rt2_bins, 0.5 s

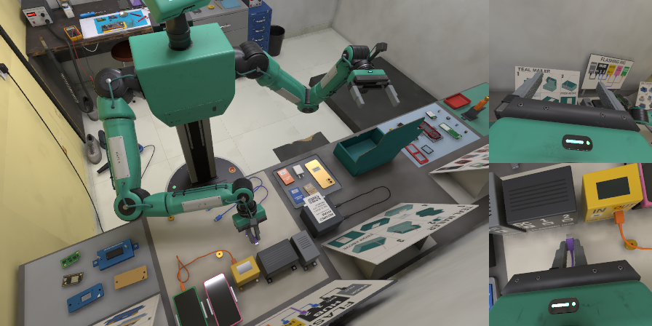R 611 70 880, 51 5 -86, 10 -100 0, 15. L 464 520 1275, 97 -21 -13, -20 -98 7, 110. Base. Camera 892 -94 1816, -53 22 -82, 35 94 2

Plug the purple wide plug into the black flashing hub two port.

0 138 128 127 127 128 129 255 128 128 128 128 128 128 0 128 128 128
